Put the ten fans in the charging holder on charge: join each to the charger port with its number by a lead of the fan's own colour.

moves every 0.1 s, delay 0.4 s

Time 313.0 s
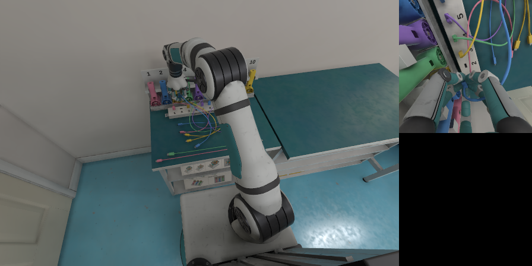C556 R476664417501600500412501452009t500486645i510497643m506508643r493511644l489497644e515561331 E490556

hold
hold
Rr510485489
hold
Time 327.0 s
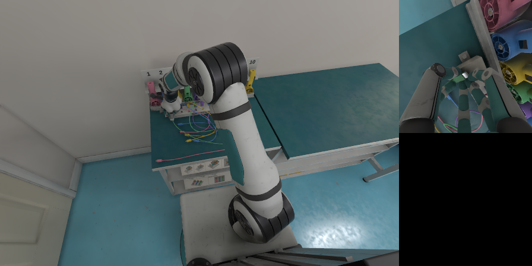C556 R465679406491597522594500535009t500472647i517497644m505500648r494499648l472491646e512555323 E490556

Rt500498500i501499500m502503499r498504499l497499500
R501499499t500493499i506497500m504508499r495510499l493498500
Rt500494500i507496501m505512500r493516499
Rt500497500i506496502m506514501r493516500
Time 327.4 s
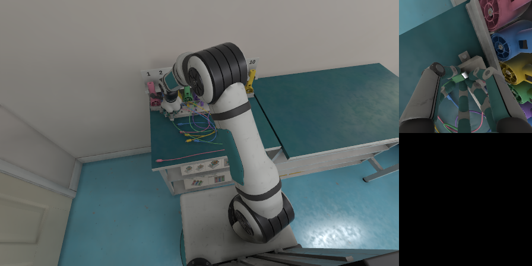C556 R465679406491597522594500535013t500470647i520497645m507502647r493501647l471490646e512555323 E490556

Rt500501500i504497502m506513501r494513501l499500500
Rt500502500m508514501r495510502l501500500
Rt500503500m507512500l502501500
Ri501499500m506510500r497505501l503501500
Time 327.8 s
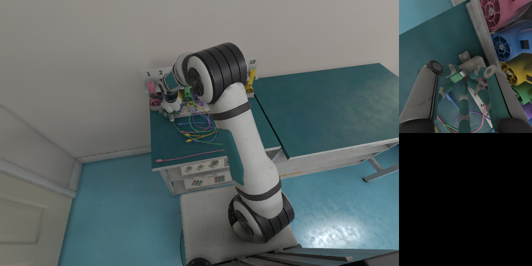C556 R465679405491597522594500535024t500465647i524494645m509508646r490509645l466489646e512555323 E490556

Rm505507500r497505501
Rt500502500m502503500r498503501l501500500
Rt500502500m499499501l503501500
Rt500503499i496501499m498498500r503496499l504501499
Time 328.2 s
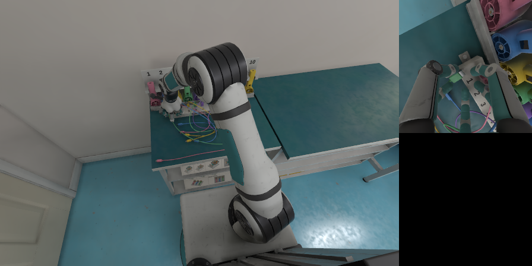C556 R465679405491597522594500535043t500466647i528492647m517523646r484521646l466489646e512555323 E490556

R501496500t500508497i488504496m494492497r508489495l511503496
R501491500t500512495i482506492m491488493r511485492l516505493
R501484499t500509497i488504495m494491496r507490495l511504496
R502478494t500494503i510497504m504505504r494508504l495498504
